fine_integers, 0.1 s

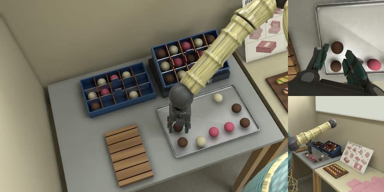R 548 -100 920, 1 0 -100, -74 -67 -1, 52. Base. Camera 180 387 2100, 41 -35 -84, -72 -69 -6
54772,-9984,92038,-28676,12674,-50,5155,0,0,0

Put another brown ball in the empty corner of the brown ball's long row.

54925,-9975,90316,-28685,12671,-59,5158,19,1,0
